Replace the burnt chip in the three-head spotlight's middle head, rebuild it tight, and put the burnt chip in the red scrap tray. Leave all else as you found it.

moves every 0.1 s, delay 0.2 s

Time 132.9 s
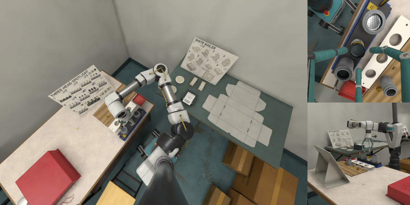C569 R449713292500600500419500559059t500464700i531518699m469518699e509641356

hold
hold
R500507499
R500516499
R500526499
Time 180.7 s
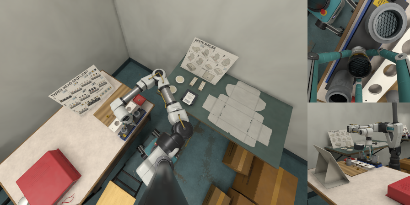C569 R449732292500600500419500558035t500476698i520512698m479512698e509655357

R500512499
R500513500m535480486
R499499499
R500499500
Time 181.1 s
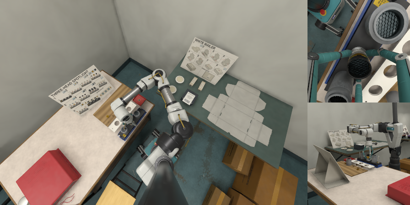C569 R448733292499600500419500558035t500476697i520512697m478512697e508656357

hold
hold
hold
hold
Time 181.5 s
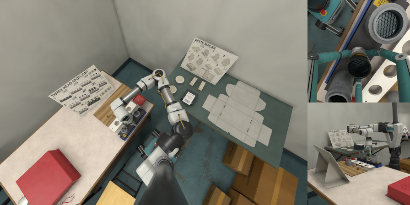C569 R449732292500600500419500558035t500476697i520512698m478512698e509655357

R500499499
hold
hold
hold
R500499499
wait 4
Rt500514496i482489494m519489494
Rt500499500i500500501m500500501
Ri501500500m499500500
Rt500499500i501501500m499501500
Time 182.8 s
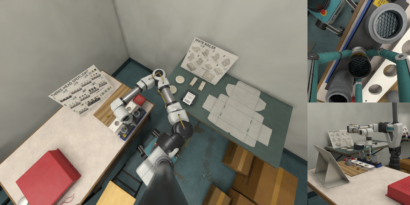C569 R449732291500600500419500558038t500474698i522513699m477513699e509655357

Rt500499500i501501499m499501499
Rt500498500i501501500m498501500
Rt500492500i508505500m493503500
Rt500491501i508504501m493504501
Rt500494501
Rt500498501
